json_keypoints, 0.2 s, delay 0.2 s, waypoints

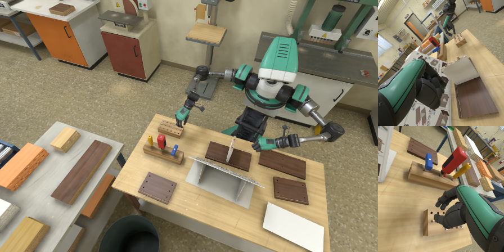R 612 -388 147, 2 1 -100, 97 -25 2, 16, tips 15 31 125, 24 62 126, 7 62 125, -10 40 66, -21 39 59. L 555 102 208, 11 -29 -95, -37 88 -31, 0, tips 21 -44 80, 18 -48 125, 6 -44 74, -10 -41 66, -22 -39 60. Base. Camera 1291 56 1209, -52 -30 -80, -54 84 3
{"right": {"points": [609.8, -388.6, 266.6, 594.7, -383.3, 146.4, 629.3, -392.1, 146.9], "thumb": [14.9, 31.3, 124.6], "index": [23.7, 61.8, 125.7], "middle": [6.6, 62.3, 125.0], "ring": [-9.6, 39.8, 65.8], "little": [-21.0, 39.2, 59.3]}, "left": {"points": [541.1, 136.5, 321.9, 551.0, 110.6, 204.7, 558.3, 93.0, 211.0], "thumb": [21.1, -44.3, 80.4], "index": [17.6, -47.8, 124.6], "middle": [6.5, -43.7, 74.4], "ring": [-10.4, -40.5, 65.9], "little": [-22.5, -38.9, 60.0]}, "base": [0.0, 0.0, 0.000]}

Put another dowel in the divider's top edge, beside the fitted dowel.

{"right": {"points": [625.1, -443.8, 259.2, 609.2, -437.9, 139.0, 643.6, -449.6, 139.4], "thumb": [14.7, 32.2, 124.5], "index": [23.9, 61.4, 125.8], "ring": [-9.7, 39.8, 65.7], "little": [-21.7, 39.1, 59.4]}, "left": {"points": [541.1, 137.4, 321.5, 551.0, 111.1, 204.4, 558.3, 93.6, 210.6], "thumb": [21.1, -43.8, 80.4], "index": [16.9, -47.9, 124.4], "middle": [6.5, -43.7, 74.3], "ring": [-10.4, -40.2, 66.8], "little": [-22.7, -38.6, 60.6]}, "base": [-0.1, 0.2, 0.000]}
